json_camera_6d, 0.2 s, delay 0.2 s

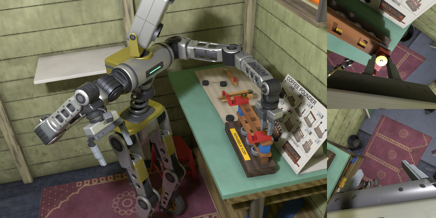R -153 137 1131, 39 88 28, -62 48 -62, 110. L 431 88 1467, 7 83 56, 46 47 -75, 31. Base. Camera 1162, -7 -82 -57
{"right": {"position": [-0.153, 0.137, 1.131], "rotation": [0.679, -0.069, -0.731, -0.621, 0.477, -0.622], "gripper": 0.110}, "left": {"position": [0.431, 0.088, 1.467], "rotation": [0.886, -0.310, 0.344, 0.457, 0.471, -0.754], "gripper": 0.031}, "base": [0.000, 0.000, 0.000]}

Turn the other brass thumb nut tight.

{"right": {"position": [-0.152, 0.137, 1.131], "rotation": [0.680, -0.067, -0.730, -0.622, 0.476, -0.622], "gripper": 0.110}, "left": {"position": [0.431, 0.088, 1.467], "rotation": [0.994, -0.006, -0.112, -0.089, 0.564, -0.821], "gripper": 0.027}, "base": [0.000, 0.000, 0.000]}
